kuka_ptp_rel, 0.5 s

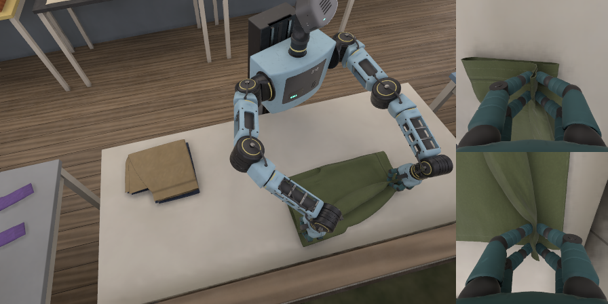R joints 98 41 -114 68 108 -81 42, 549 -288 34, -13 4 -99, 94 -32 -14, 2, tips 18 -5 131, 19 13 131, -19 12 131, -19 -5 131. L joints 88 -3 -114 18 -68 95 1, 587 131 34, -23 8 -97, 92 -32 -24, 1, tips 19 12 130, 19 -5 132, -19 -6 132, -19 11 131. Torso joints 616. Base. Camera 658 -642 1041, -47 24 -85, 53 85 -6

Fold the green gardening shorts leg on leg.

R: PTP_REL {A1 1.24, A2 1.25, A3 0.11, A4 2.47, A5 -0.18, A6 -0.64, A7 1.23}
R: GRIP(0.0)
L: PTP_REL {A1 1.58, A2 2.56, A3 0.24, A4 5.37, A5 0.18, A6 -0.49, A7 2.39}
L: GRIP(0.0)
